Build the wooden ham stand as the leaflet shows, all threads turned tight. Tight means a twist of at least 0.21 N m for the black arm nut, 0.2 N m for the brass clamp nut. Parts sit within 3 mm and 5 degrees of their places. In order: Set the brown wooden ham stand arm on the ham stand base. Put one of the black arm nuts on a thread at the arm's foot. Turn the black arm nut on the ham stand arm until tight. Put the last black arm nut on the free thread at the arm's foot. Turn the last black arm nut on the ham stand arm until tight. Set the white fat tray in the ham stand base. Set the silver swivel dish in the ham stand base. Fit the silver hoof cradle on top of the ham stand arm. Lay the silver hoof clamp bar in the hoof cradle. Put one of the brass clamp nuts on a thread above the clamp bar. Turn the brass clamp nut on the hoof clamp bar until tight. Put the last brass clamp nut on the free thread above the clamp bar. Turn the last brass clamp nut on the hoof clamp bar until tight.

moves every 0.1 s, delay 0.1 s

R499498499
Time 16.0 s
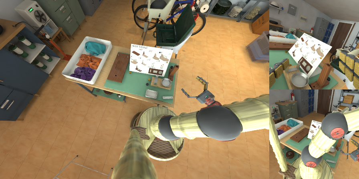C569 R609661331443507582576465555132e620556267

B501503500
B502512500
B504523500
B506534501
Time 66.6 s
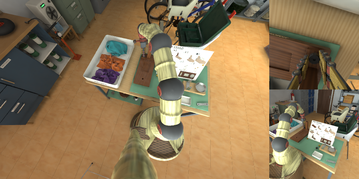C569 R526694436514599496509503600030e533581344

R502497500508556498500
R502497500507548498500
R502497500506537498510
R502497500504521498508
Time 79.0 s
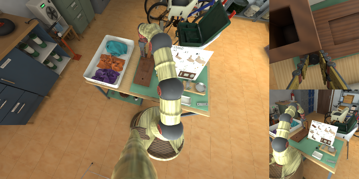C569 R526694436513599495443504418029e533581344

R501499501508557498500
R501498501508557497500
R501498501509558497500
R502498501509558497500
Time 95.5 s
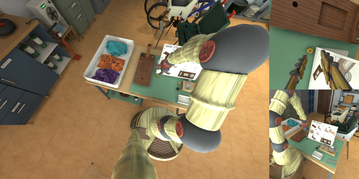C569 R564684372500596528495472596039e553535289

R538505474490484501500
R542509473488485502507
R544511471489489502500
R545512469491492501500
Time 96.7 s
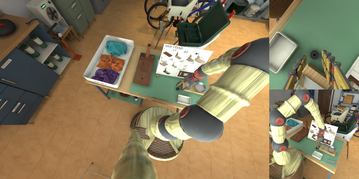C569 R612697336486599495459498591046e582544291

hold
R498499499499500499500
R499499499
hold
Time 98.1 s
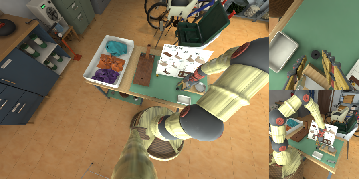C569 R612697336487599494459500591046e582544292

R497516502
R497514501
R497511499
R497509498
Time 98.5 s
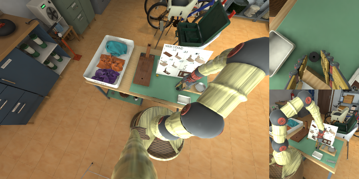C569 R611704337487599494459500591040e584548295

R498505498
hold
hold
R500498499501500500460
hold
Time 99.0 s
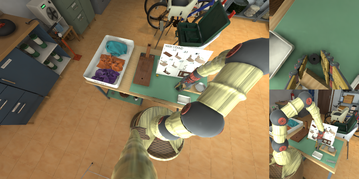C569 R610707337487599494459500591040e585549297

R499498499
hold
hold
hold
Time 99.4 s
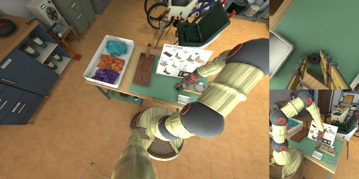C569 R610706337487599495459499591032e585549296

hold
hold
hold
hold
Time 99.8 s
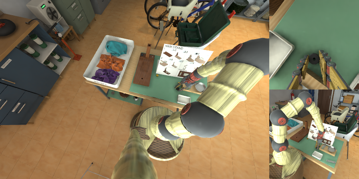C569 R610706337487599495459499591029e585549296

hold
hold
R499486500
R496473502
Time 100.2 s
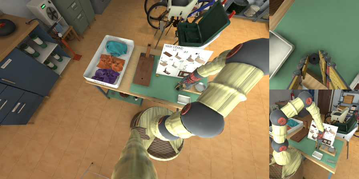C569 R610706336487599495459499591029e585549296

R486469511
R475472520
R468474528499500500500
R465475531
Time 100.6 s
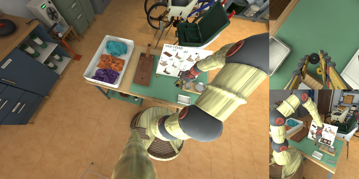C569 R603694343488599494459500591029e578543293

R464474532
R464474531
R464474531
R464474531
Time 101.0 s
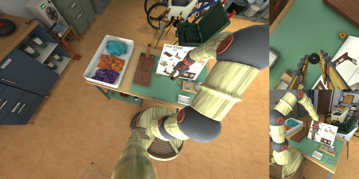C569 R588683357488599494459501591029e569539294

R465474532
R466474532
R469473534
R472472536
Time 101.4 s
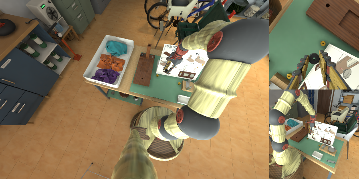C569 R574672371488599494459501591029e562537296

R475471538
R478471539
R482471539501500501500
R485470540
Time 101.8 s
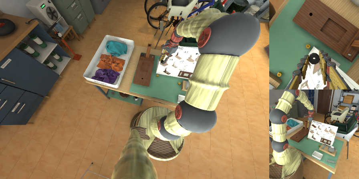C569 R563660388488599494459501591029e558538302

R488470541
R489470542
R490471542
R491472543
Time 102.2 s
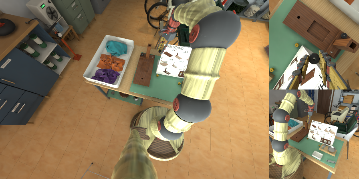C569 R558648407488599494459500591029e556542311

R492479545
R494489546
R499512539
R505533530
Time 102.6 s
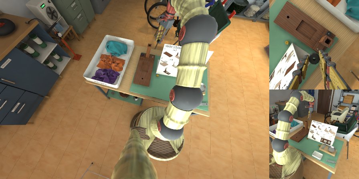C569 R554641427488599494459501591029e555552325

R507544518
R506544508
R503541501
R500538497
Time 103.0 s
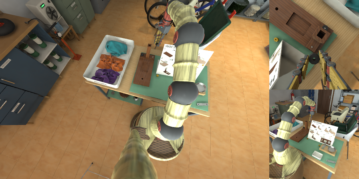C569 R556660434487599494459500591029e556564335

R497536494
R496536492
R495534491
R495533491
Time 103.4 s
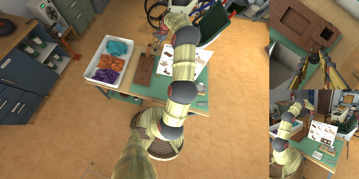C569 R554676432487599494459500591029e556568337

R495530492
R496525493
R498514495
hold
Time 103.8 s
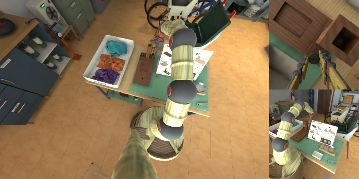C569 R552689429487599494459500591029e555572339

hold
hold
hold
R502498499
hold
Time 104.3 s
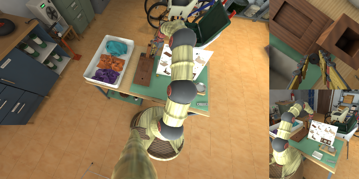C569 R552689429487599495459500591029e555572339

R502498498
hold
hold
R501498499
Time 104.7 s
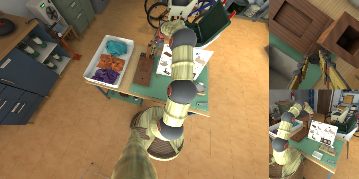C569 R552689429487599495459500591029e555572339

R501499499
R500501498
R500503497
R500503497
R501503498
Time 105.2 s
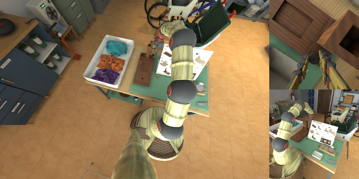C569 R552691429487599494459500591029e555572339

R501503499
R501503499
R501503499
R501503498
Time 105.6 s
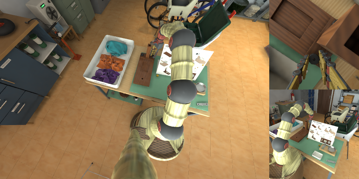C569 R552693429487599495459500591029e555573339

R501503498
R501503498
R501504498
R501506498
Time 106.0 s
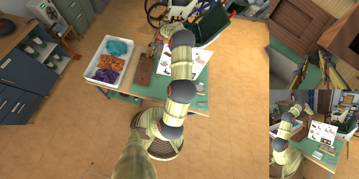C569 R552694429487599495459500591029e555574340

R501508498
R501499499
hold
hold
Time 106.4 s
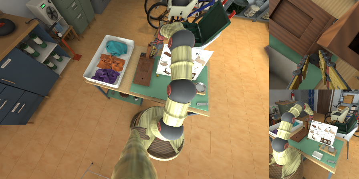C569 R552694429487599495459500591028e555574341

hold
hold
hold
R501498499
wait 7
R501499499498515500508
R501499499496532499500
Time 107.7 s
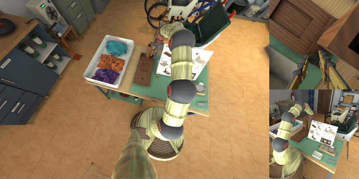C569 R552694429487599495459500591028e555574340

R501499499493545497500
R500499499491554497500
R500499499491557497500
R500499499491558497500
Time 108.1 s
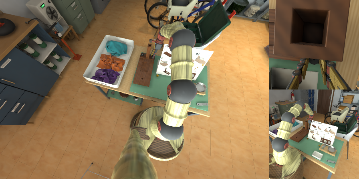C569 R552694429487599495521507598030e555574340

R500498499492558497500
R501498499492556497500
R501498499493549498500
R501498499495538499510
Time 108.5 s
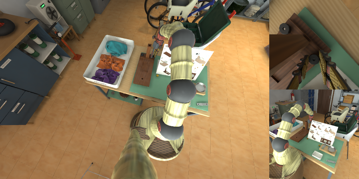C569 R552694429488599495588513546030e555574340

R500498499497522499509
R500498499499505500500
R500498498502486501500
R501498498504470502500
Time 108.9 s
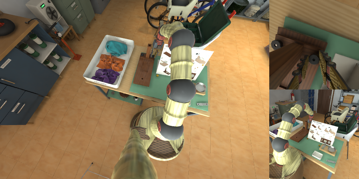C569 R552694429488599494598513512031e555574341

R501498498506456503500
R501498499507447503500
R501498499507444503500
R501498498507443503500
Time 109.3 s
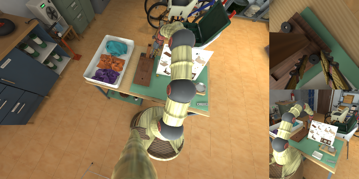C569 R552694429487599495573513567039e555574340

R501499498508443504500
R501498499508443504500
R501497499508443503500
R501497499508443503500
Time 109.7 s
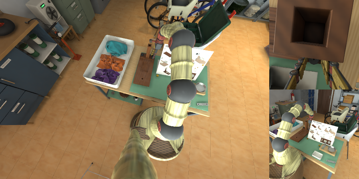C569 R552694429487599494496505600039e555574340

R501498498507443503500
R501498498507443503500
R501498499508443503500
R501497499508445503500
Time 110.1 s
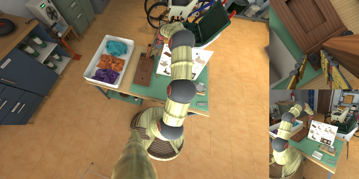C569 R552694429487599494421494562039e555574340

R501497499506452503500
R501498499505462502488
R501499499503479501500
hold
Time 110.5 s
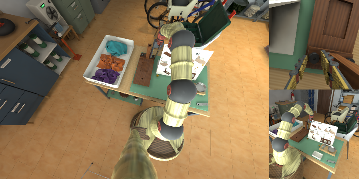C569 R553694429487599494401487494039e555574340

hold
hold
hold
hold
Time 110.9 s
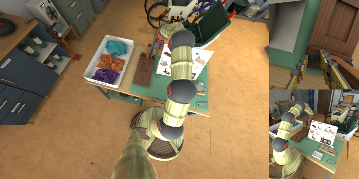C569 R553694429487599494402487488032e555574340

hold
hold
R500498499498514500496
R500498499496531499500
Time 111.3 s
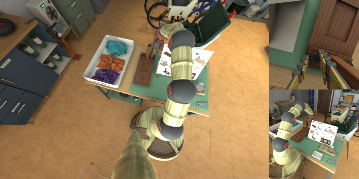C569 R553694429487599494401487491030e555574340

R500498499494544498500
R500498498493552497500
R500498498493556497500
R500498499493557497500
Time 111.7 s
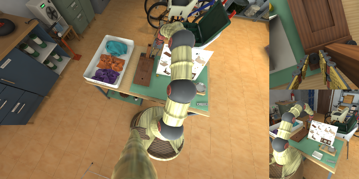C569 R552694429487599494418493557030e555574340

R501498499493557497500
R501498499492557497500
R501498499492557497500
R500499499492557497500
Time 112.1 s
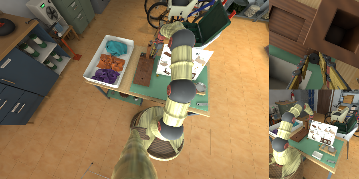C569 R553694429487599494490504599029e555574340

R500499498492558497500
R500498498492558497500
R500498499492557497500
R500499499492555498500
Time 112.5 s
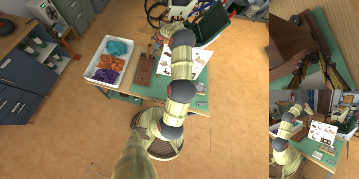C569 R552694429488599495569512571030e555573340

R500499498493548498500
R501499498494538499510
R500499498497521500508
R500499498499504500500
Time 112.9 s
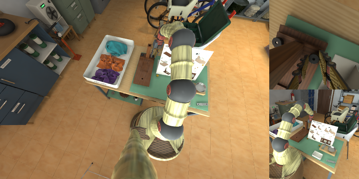C569 R553694429487599495598513514030e555573340

R500499498501486501500
R500499498503470502500
R501498499506457503500
R501497499507448503500
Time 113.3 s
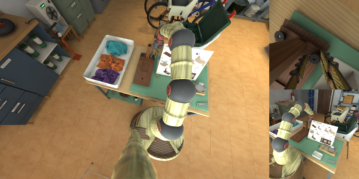C569 R552694429487599494590514541038e555574340

R502497499508444503500
R501498499508442504500
R501499499507442504500
R501499499507443503500
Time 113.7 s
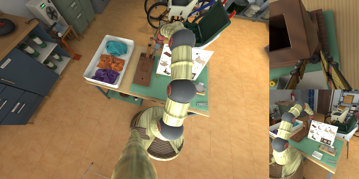C569 R553694429487599494527509596038e555574340

R501499498508443503500
R500498498508443503500
R501497498508443503500
R501498499508443503500
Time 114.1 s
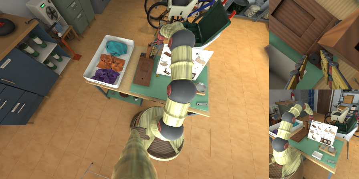C569 R552694429488599494445498583038e555574340

R501498499507443504500
R501498499507445503500
R501498499507452503500
R500498499505463502489
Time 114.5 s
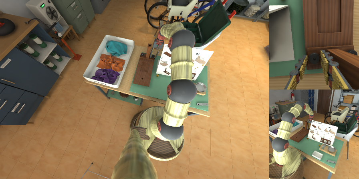C569 R553694429487599494402488515038e555574340

R501498499503479501500
hold
hold
hold
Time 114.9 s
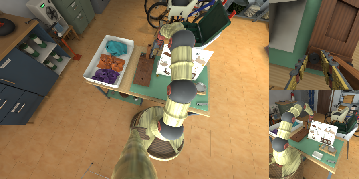C569 R553694429487599494402487488037e555574340

hold
hold
hold
R500498499500500500496
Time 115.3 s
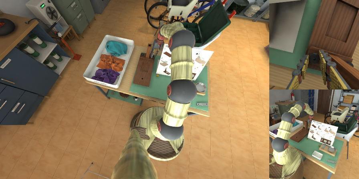C569 R553694429487599494402487488030e555574340

hold
hold
R501498499498515499500
R501498499496531498500
R501498499494544498500
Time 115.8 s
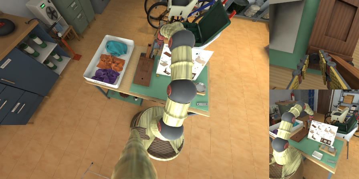C569 R552694429487599494401487497030e555574340

R501498498493552497500
R501498498493556497500
R500498498493557497500
R500497499492557497500
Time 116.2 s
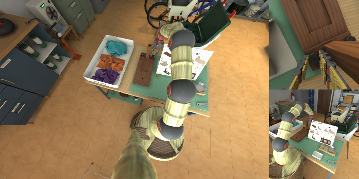C569 R553694429488599494425494566030e555574340

R500498499492557497500
R500498499493557497500
R500498498493557497500
R500498498492557497500
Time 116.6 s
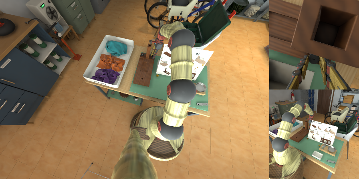C569 R552694429488599495501505600029e555574340

R501498499491558498500
R501498499492558498500
R501499498492556498500
R500499498493548498500
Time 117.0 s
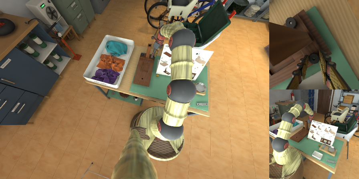C569 R553694429487599495577513563030e555573340

R500499498494537498510
R500499498496521499508
R500499498499505500500
R500499498502486502500
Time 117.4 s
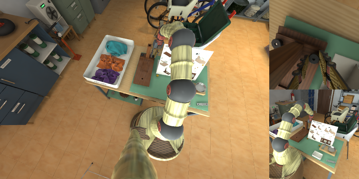C569 R552694429488599495598513512030e555573340

R500499498504470502500
R501498499505456503500
R501497500507447503500
R502498499508444503500
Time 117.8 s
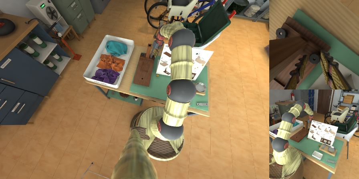C569 R552694429487599494585514550038e555574341

R501498498508443503500
R501498498507443503500
R501498499507443503500
R501499499507443504500
